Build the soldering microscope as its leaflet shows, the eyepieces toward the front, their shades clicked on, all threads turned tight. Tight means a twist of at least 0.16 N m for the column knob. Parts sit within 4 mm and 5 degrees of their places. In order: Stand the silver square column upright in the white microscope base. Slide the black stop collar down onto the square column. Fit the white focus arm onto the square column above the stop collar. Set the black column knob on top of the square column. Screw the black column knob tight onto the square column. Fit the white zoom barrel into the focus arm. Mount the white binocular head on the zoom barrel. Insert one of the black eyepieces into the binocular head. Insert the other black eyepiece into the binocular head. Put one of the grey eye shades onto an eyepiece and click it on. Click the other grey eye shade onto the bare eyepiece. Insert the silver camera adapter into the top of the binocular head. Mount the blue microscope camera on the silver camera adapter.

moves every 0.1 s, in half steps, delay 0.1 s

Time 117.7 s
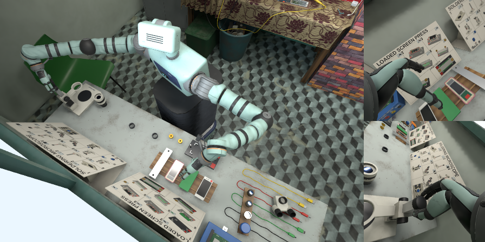C562 R298728428499600500536500407040t512513605i517565606m503566605e353698476 L492730312474595518564502577081t513510603i518411604m503410605e578710361

R503502503499504498500i500494500
R503500503499514498500t500506500i500494500m500495500
R502498501500528500500t500505500i500495500m500495500
R501498504500560500500t501507498i500494498m500498499
R501498504500588500500t503523493i500484495m500493497
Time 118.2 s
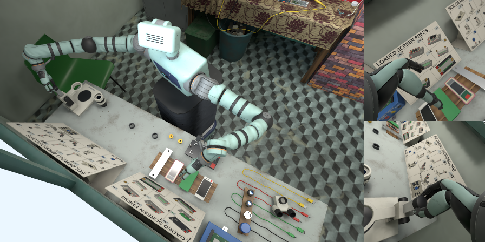C562 R298728428500600500525500403030t512518605i518560606m503560605e352701483 L492730312474595518564502577081t513510603i518411604m503410605e578710361

R503496503498600501500t505535485i499476491m500490496
R505496503498602501500i499476491
R504496501498602501500t506534486i498475491m500489497
R502496499498596501500t506532487i499475491m501490497
R500494500498560501500t506529489i499478493m501491497
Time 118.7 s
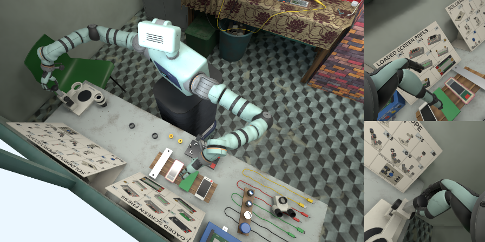C562 R298729428501600501431501428025t511521604i516559605m503558605e355698505 L492730312474595518564502577081t513510603i518411604m503410605e578710361

Rt505525491i501481494m501494498
R501496502498504501500t505520494i498485496m500495499
Rt505517496i499487497m500497499
Rt505514496i499489497
R502496501500504500500t504510498i499491498m500498499
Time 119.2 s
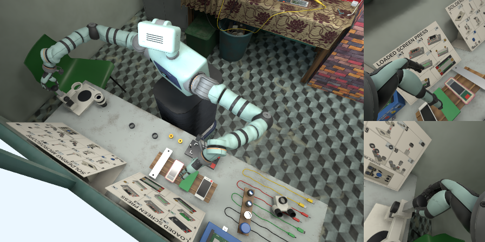C562 R298729428500600500419500441026t512520604i518560606m503558605e355696505 L492730312474595518564502577081t513510603i518411604m503410605e578710361

R502496501500522500500t503509498
R502496501500544500500t503512497i499489497
R502496501500552500500t503520495i500485496m500496499
R502496501501550502500t503524492i500482494m501494498
R502496501501532502500t504526491i499481494
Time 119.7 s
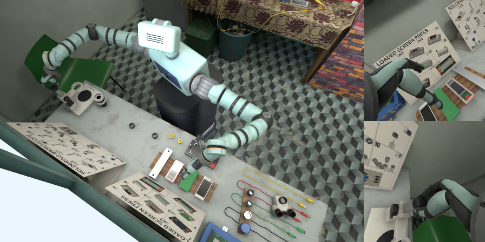C562 R298729428501600499405500470026t513520604i518559606m503558605e355695502 L492730312474595518564502577081t513510603i518411604m503410605e578710361

Rt504525492
Rt505524492m500494498
Rt504523492i499482494
R502496501500504500500t504521494i500484496m500495499
R502496501500524500500t503519494i500485496m500496499
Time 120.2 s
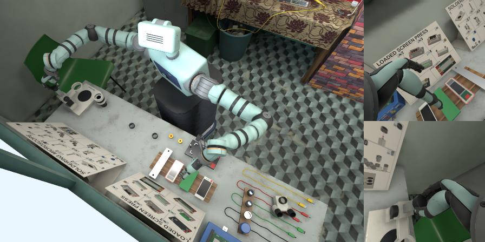C562 R298729428500600500402500479026t513520604i517559605m503558605e355695501 L492730312474595518564502577081t513510603i518411604m503410605e578710361

R502496501500544500500t503518495i500486496
R502496499502552499500t503516496m500496499
R502496499502550499500t503515496i499487497m500497499
R501496502500532500500i499488497
hold
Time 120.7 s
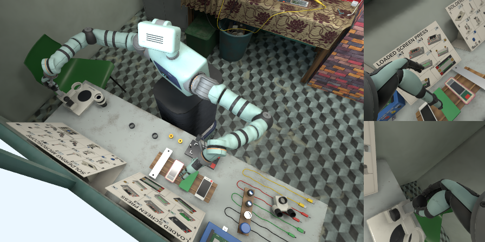C562 R298729428501600500402500518026t512520604i518560606m503558605e353694493 L492730312474595518564502577081t513510603i518411604m503410605e578710361

Ri499487497
Rt503518495i499485496m501496499
R502496501500504500500t503519495
R502496501500524500500
R502496501500544500500
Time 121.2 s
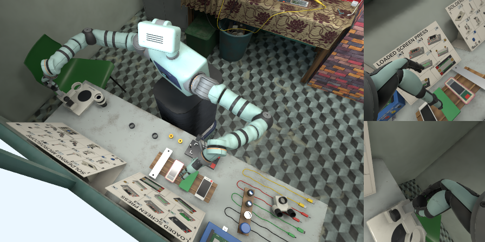C562 R298729428500600500403501524026t513520604i518560606m504558605e353694491 L492730312474595518564502577081t513510603i518411604m503410605e578710361

R502496499500552500500
R500496500501550502500
R502496501501532502500t503517495
hold
R501496504i499486496
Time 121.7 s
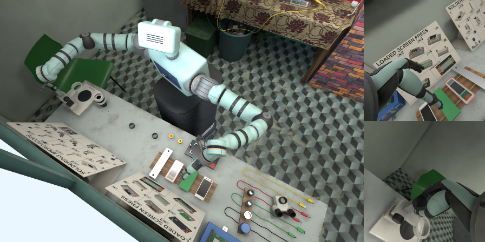C562 R298729428500600500419500558026t512520604i518560606m504558605e353692481 L492730312474595518564502577081t513510603i518411604m503410605e578710361

Rt504517495
R501496502500504500500t504518495i499485496
R501496502500518500500
R502496501500530500500t503519495
R502496501500522500500
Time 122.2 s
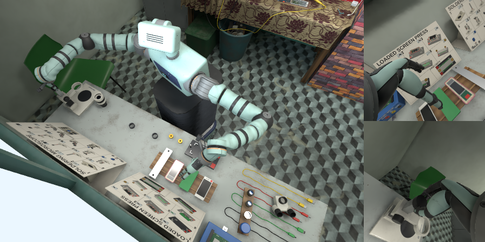C562 R298729428500600500425500566026t513520604i517560606m504558605e353692479 L492730312474595518564502577081t513510603i518411604m503410605e578710361

hold
hold
R501496504500490500500t502514496i500489497m500497499
R501496502500476500500t501505499i500496499m500499500
R502498501500446500500t500499500i500501500m500501500
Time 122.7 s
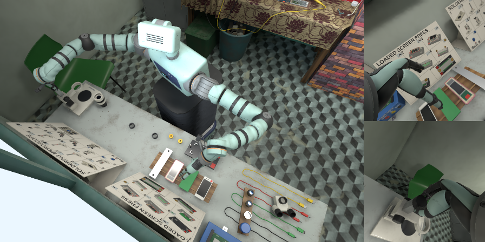C562 R298729428500600500425500566026t514520604i517560606m504558605e354691477 L492730312474595518564502577081t513510603i518411604m503410605e578710361

R503498503499416498500t499499500i500501500m500502500
R501496504499402498500t499498500i500501500m500502500
R501496504498400501500t499498500i500502500m500503500
R501498502498400501500t499494500i500505500m500506500
R501498502498400499500t499495500
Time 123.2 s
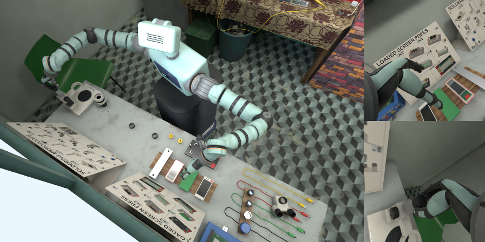C562 R299729428500600501400501490032t513517605i517563606m504561605e354695496 L492730312474595518564502577081t513510603i518411604m503410605e578710361

R501496502498402499500
R501496502498402501500t500499500i500500499
R501498502498402501500i500499500
R499498502498400499500
R501498502498400499500
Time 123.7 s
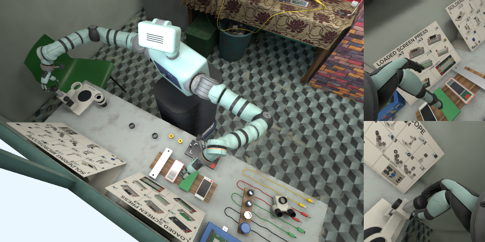C562 R299729428500600501442501418040t513513605i517566605m504566605e355700504 L492730312474595518564502577081t513510603i518411604m503410605e578710361

R502498501498408499500
R502496499498444501500
R504496499500482500500
R503496503
hold
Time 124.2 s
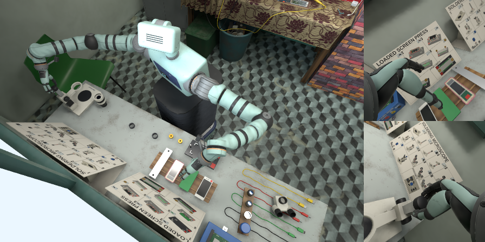C562 R298729428500600500502500400040t513513605i517566606m503566605e353703492 L492730312474595518564502577081t513510603i518411604m503410605e578710361

hold
hold
hold
hold
Rt500505500i500494500m500495500
R500496500501502502500
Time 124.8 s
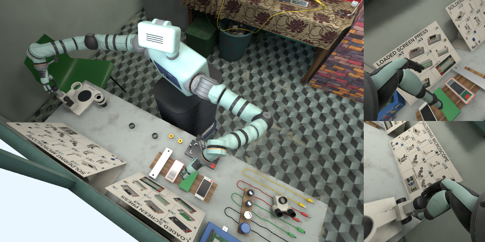C562 R298729428501600500502500400040t513513605i517566606m503566605e353703492 L492730312474595518564502577081t513510603i518411604m503410605e578710361

Rt500505500i500494500m500495500
R500498500500504500500t500505500i500495500m500495500
R501498502500508500500t500502500i500498500m500495500
R502498501500510500500t501514497i500489497m500496499
Rt503529490i500480493m500493497
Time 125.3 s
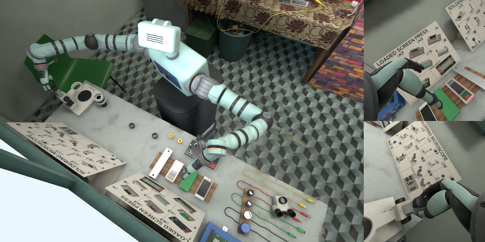C562 R298729428500600500498500400029t513517605i517560606m504559605e353703492 L492730312474595518564502577081t513510603i518411604m503410605e578710361

Rt504535485i499477491m500491496
Rt504531487i499479492
Rt504530488i499478492m500491497
R501496504500504500500t504527491i500480494
R501496504500524500500t504524493i499482495m501493498
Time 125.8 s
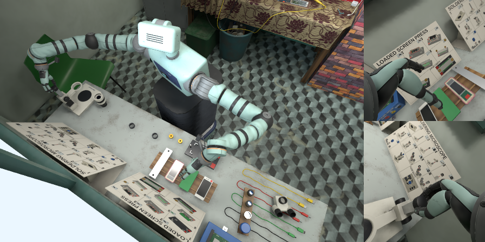C562 R298729428500600500495500400025t512520604i518558605m503558605e353703493 L492730312474595518564502577081t513510603i518411604m503410605e578710361

R502496501500544500500t503519495i498485496m501495499
R503496503500552500500t503515496i498488497m501496499
R503498503500550500500t503511498i499491498m500498500
R502498501498532501500t503509498i499493498
hold
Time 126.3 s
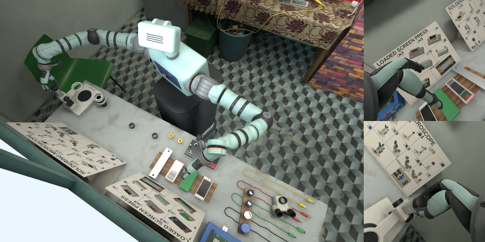C562 R298729428500600500459501409027t512519604i518558606m504558605e354701502 L492730312474595518564502577081t513510603i518411604m503410605e578710361

Rt504514497i499491498m500497499
Rt505519496i499488497m500495498
R501496502500504500500t505524493i499484495m500493497
R501496502500524500500
R501496502500544500500t505523493m500494498e502482508
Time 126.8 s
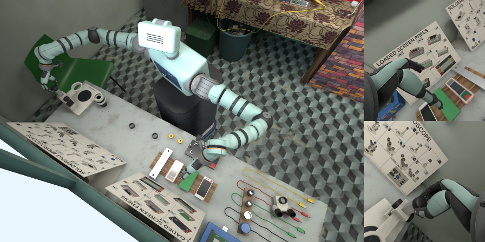C562 R298729428500600500455500411027t512518604i518558606m504558605e354701503 L492730312474595518564502577081t513510603i518411604m503410605e578710361

R501496502500552500500t506522494i499485496
R502496501500550500500
R501496502500532500500t508521494i499487496m500495498
Rt509518496i499489497m500496499
Rt509515497i499491498
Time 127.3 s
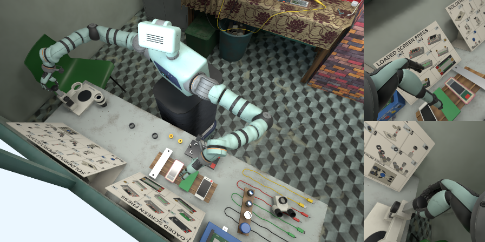C562 R298729428500600500423500436026t509518604i518557606m503558605e355697505 L492730312474595518564502577081t513510603i518411604m503410605e578710361

Rt510514497i499492498m500497499
Rt509512497
Rt508511498i498493498
R501498502500512500500t508513497i498492498
R501498502500528500500t505518496i498489497m500495499
R501496502500538500500t505522494i499487496m500494498
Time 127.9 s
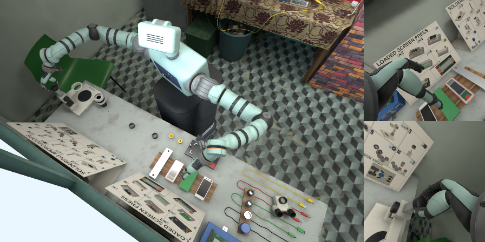C562 R298729428500600500421500439027t514518605i518557605m503558605e355697504 L492730312474595518564502577081t513510603i518411604m503410605e578710361

R501498504500542500500t505524493i499486496m500493498
R501498504501532502500t506523493
R499496504t508521494i499487496
R499496504500504500500
Rt509519495i498490497m501493498
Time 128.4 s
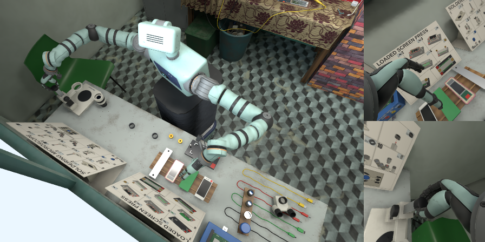C562 R298729428500600500407500463026t510519604i518556605m503559605e355696502 L492730312474595518564502577081t513510603i518411604m503410605e578710361

Rt509517496m501494498
R499498504500496500500t505509499i499495499m500497499
R499498504500488500500t500501500i501500500m499500500
R499498504500476500500t500499500i501501500m499501500
R501498504500466500500t500499500i500502500m500502500
